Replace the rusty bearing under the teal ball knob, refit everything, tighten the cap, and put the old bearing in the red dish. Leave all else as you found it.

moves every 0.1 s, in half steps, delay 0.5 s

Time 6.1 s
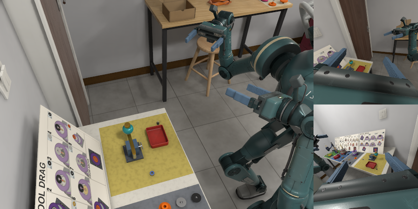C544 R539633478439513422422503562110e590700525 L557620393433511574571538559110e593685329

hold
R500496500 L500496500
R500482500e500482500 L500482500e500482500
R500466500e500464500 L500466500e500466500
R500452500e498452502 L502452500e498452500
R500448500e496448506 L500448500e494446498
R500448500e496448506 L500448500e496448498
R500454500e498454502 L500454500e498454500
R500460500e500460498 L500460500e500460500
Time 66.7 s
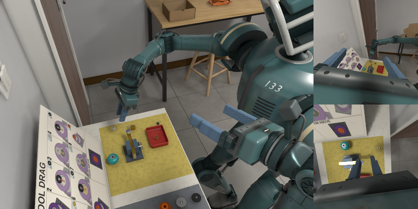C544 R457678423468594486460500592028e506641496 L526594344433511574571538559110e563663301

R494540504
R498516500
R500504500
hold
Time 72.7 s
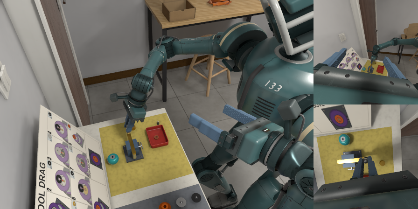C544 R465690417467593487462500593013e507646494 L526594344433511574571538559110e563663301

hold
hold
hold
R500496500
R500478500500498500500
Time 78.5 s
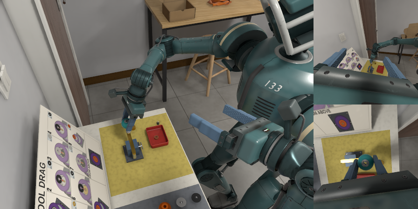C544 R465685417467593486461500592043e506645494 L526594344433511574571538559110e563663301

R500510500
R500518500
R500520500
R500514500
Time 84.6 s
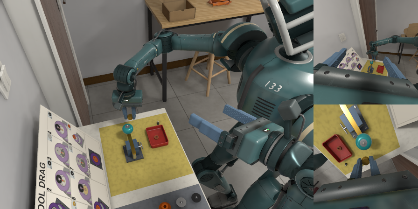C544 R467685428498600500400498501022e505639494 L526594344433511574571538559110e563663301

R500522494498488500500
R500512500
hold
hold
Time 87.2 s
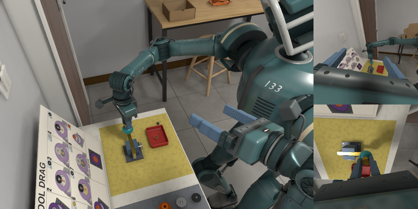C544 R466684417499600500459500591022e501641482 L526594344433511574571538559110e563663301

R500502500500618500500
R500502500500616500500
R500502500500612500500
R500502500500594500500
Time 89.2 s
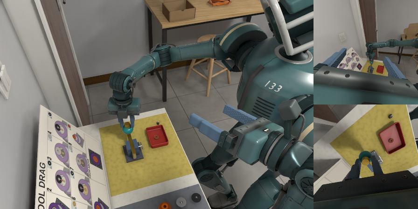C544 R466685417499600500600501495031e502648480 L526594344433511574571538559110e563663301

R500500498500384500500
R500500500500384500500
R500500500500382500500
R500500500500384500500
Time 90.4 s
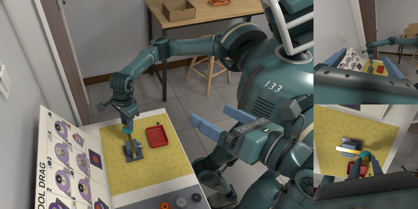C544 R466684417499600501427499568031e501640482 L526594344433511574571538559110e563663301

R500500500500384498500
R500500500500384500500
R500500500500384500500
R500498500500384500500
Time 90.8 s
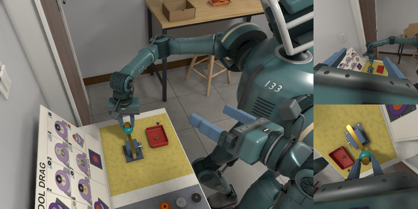C544 R466684417498600500400498492031e500639483 L526594344433511574571538559110e563663301

R500500500500384500500
R500500500500384500500
R500500500500382498500
R500500500500386498500
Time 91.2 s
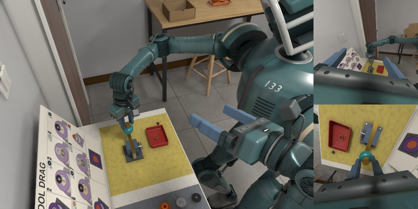C544 R466684417499600500439499421031e500637483 L526594344433511574571538559110e563663301

R500500500500404500500
R500500500500428500500
R500500500500458500500
R500500500500484500500
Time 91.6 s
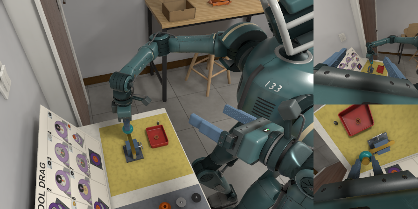C544 R466684417498600500517500401031e500636483 L526594344433511574571538559110e563663301

hold
hold
R498500500500502500469
hold
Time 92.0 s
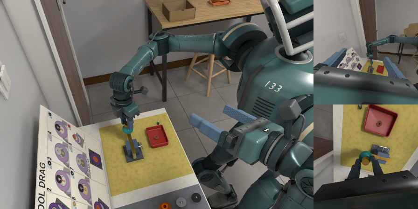C544 R466684417499600500571501430031e500635483 L526594344433511574571538559110e563663301

R500500500
hold
R500500500500508500500
R500500500500546500500
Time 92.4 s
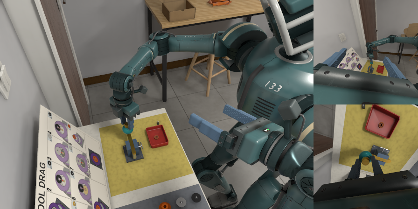C544 R466684417499600500574501432031e500635483 L526594344433511574571538559110e563663301

R500500500500588500500
R500500500500610500500
R500500500500616500500
R500500500500616500500
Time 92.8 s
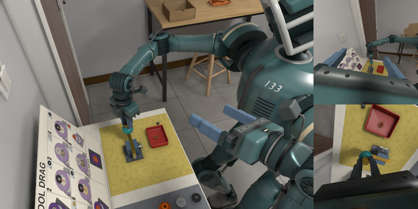C544 R466684417499600500573501432022e500635483 L526594344433511574571538559110e563663301

R500500500500618500500
R500500500502616500500
R500500500502618500500
R500500500500616502500
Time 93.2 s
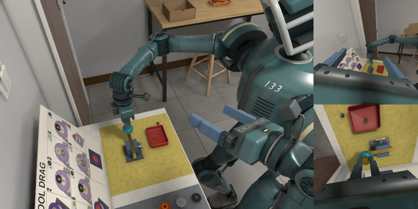C544 R466684417499600500521500402022e500636483 L526594344433511574571538559110e563663301

R500500500500616502500
R500500500500616500500
R500500500500616500500
R500500500500616500500
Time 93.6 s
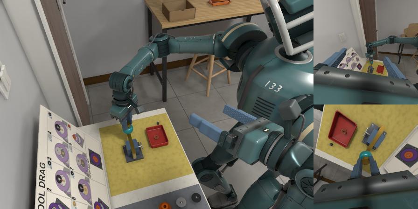C544 R466684417499600500441500419022e500637483 L526594344433511574571538559110e563663301

R500500500500618500500
R500500500500616500500
R500500500500616500500
R500500500500616500500
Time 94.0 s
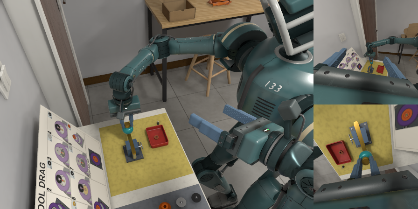C544 R466684417499600500401499489022e500638483 L526594344433511574571538559110e563663301

R500500500500616500500
R500500500500616500500
R500500500500616500500
R500500500500618500500
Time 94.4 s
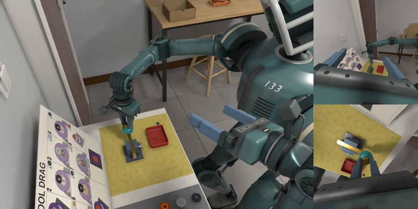C544 R466684417499600500425499566022e501640482 L526594344433511574571538559110e563663301

R500500500500618500500
R500500500500618500500
R500500500500616500500e500504496
R500500500500616500500
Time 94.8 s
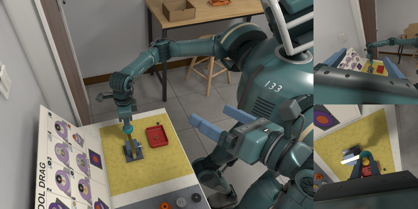C544 R466684417499600500497500600022e501642482 L526594344433511574571538559110e563663301

R500500500500612500500
R500500500500596500500
R500500500500574500500
R500500500500540500500
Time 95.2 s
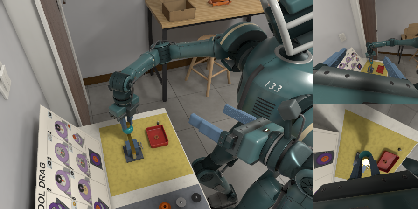C544 R466685417499600500573501569022e501645481 L526594344433511574571538559110e563663301

R500500500500516500500
hold
hold
R500500500500500500510
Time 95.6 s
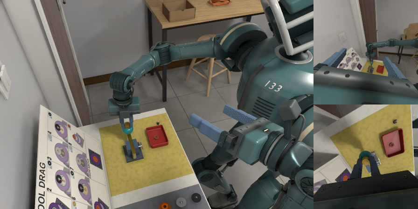C544 R466685417498600500600502503022e502646481 L526594344433511574571538559110e563663301

R500500500500500500509
hold
hold
R500500500500492500500
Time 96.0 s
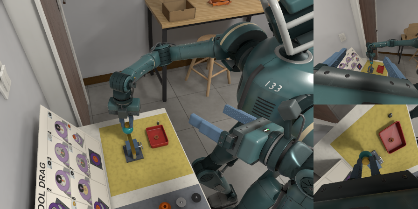C544 R466685417498600500600502490022e502647481 L526594344433511574571538559110e563663301

R500500500500454500500
R500500500500412500500
R500498500500388500500
R500498500500384500500
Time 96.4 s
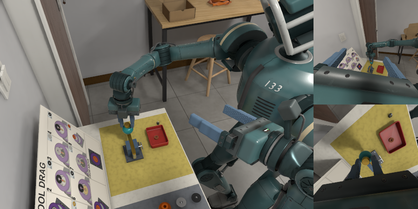C544 R466685417498600500600502490031e502647481 L526594344433511574571538559110e563663301

R500500500500384500500
R500500500500384500500
R500500500500384500500
R500500500500384500500
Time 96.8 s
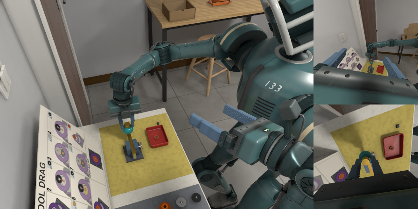C544 R466685417498600500595502531031e502646481 L526594344433511574571538559110e563663301

R500500500500384500500
R500500500500384500500
R500500500500384500500
R500500500500384500500
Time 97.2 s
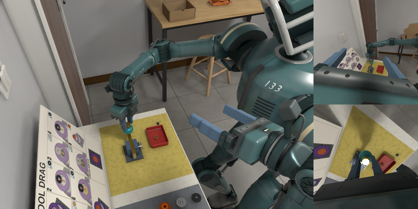C544 R466684417499600500541501591031e501643482 L526594344433511574571538559110e563663301

R500500500500382500500
R500500500500384500500
R500500500500384500500
R500500500500384500500
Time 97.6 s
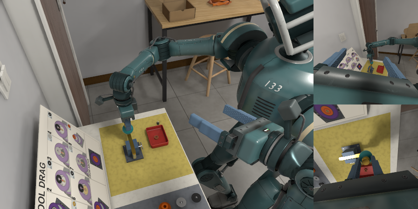C544 R466685417499600500461499592031e501641482 L526594344433511574571538559110e563663301

R500500500500384500500
R500500500500384500500
R500500500500382498500
R500500500500382498500
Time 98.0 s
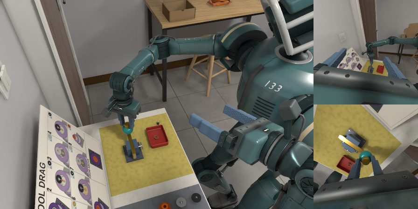C544 R466684417499600500405499533031e500639483 L526594344433511574571538559110e563663301

R500500500500384500500
R500500500500384500500
R500500500500384500500
R500500500500384500500
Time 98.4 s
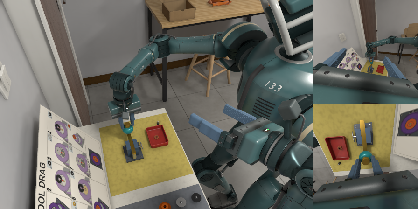C544 R466685417498600500412499452031e500637483 L526594344433511574571538559110e563663301

R500500500500384500500
R500500500500386500500
R500500500500404500500
R500500502500426500500
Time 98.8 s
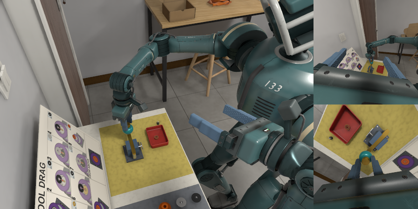C544 R466684417499600500476500403031e500636483 L526594344433511574571538559110e563663301

R500500502500460500500
R500500500500484500500
hold
hold
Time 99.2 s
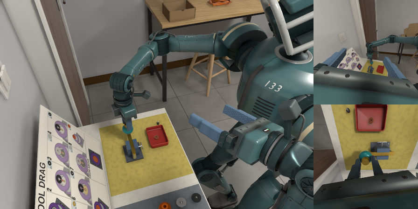C544 R466685417498600500554501416031e500635483 L526594344433511574571538559110e563663301

R500500500500502500469
hold
hold
hold
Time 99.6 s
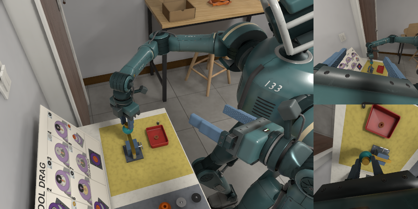C544 R466684417498600500574501433031e500634484 L526594344433511574571538559110e563663301

R500500500500508498500
R500500500500546500500
R500500500500588500500
R500500500500610500500
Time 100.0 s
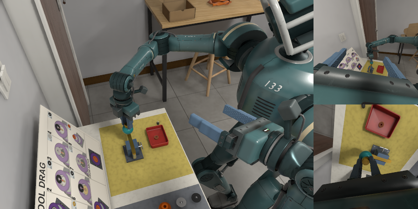C544 R466684417498600500573501432022e500634483 L526594344433511574571538559110e563663301

R500500500500616500500
R500500500500616500500
R500500500500616500500
R500500500500616500500
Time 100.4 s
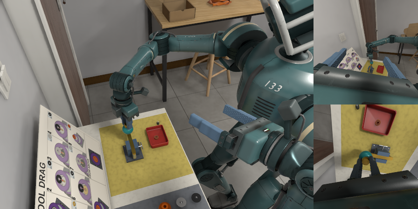C544 R466684417498600500557501418022e500635483 L526594344433511574571538559110e563663301

R500500500500616500500
R500500500500616500500
R500500500500616500500
R500500500500616500500
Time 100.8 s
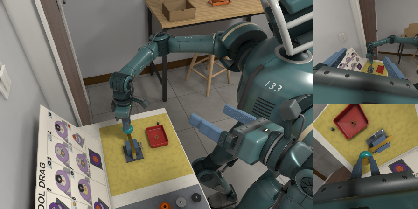C544 R466684417499600500479500402022e500636483 L526594344433511574571538559110e563663301

R500500500500616500500
R500500500500618500500
R500500500500618500500
R500500500500616500500
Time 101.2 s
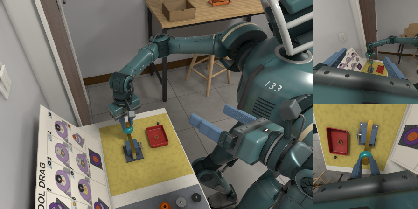C544 R466685417499600500414499450022e500637483 L526594344433511574571538559110e563663301

R500500500500616500500
R500500500500616500500
R500500500500616500500
R500500500500616500500
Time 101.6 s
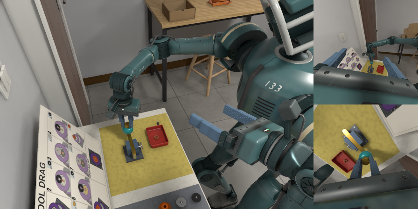C544 R466685417499600500405499530022e500639483 L526594344433511574571538559110e563663301

R500500500500616500500
R500500500500616500500
R500500500500618500500
R500500500500618500500
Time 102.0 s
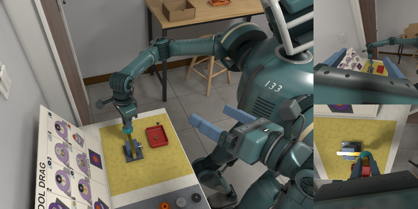C544 R466685417499600500457499590022e501641482 L526594344433511574571538559110e563663301

R500500500500618500500
R500500500500616500500
R500500500500612500500
R500500500500596500500
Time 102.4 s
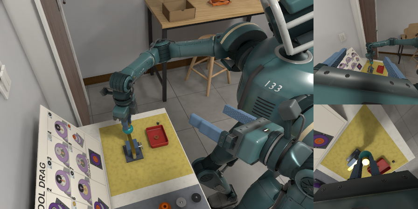C544 R466685417499600500538501593022e501643482 L526594344433511574571538559110e563663301

R500500500500572500500
R500500500500542500500
hold
hold
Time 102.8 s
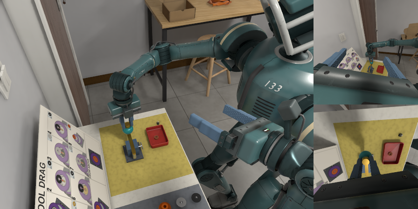C544 R466685417499600500594501534022e502646481 L526594344433511574571538559110e563663301

hold
R500500500500500500510
R500500500500500500509
hold
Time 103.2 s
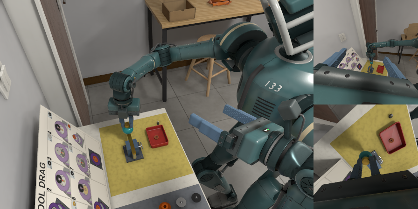C544 R466685417499600500600501491022e502647480 L526594344433511574571538559110e563663301

hold
R500500500500474500500
R500500500500430500500
R500500500500398500500
R500500500500386500500
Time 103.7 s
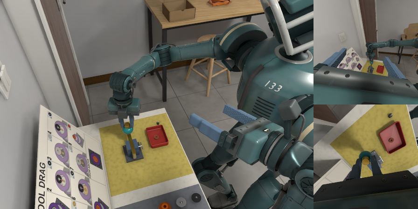C544 R466685417499600500600501490031e502647480 L526594344433511574571538559110e563663301

R500500500500384500500
R500500500500384500500
R500500500500382500500
R500500500500382500500
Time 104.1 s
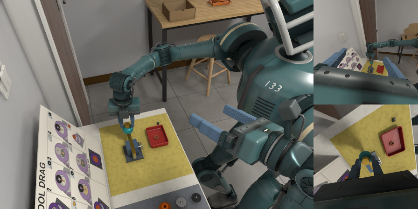C544 R466685417499600500599501512031e502647481 L526594344433511574571538559110e563663301

R500500500500384500500
R500500500500384500500
R500498500500384500500
R500500500500382500500
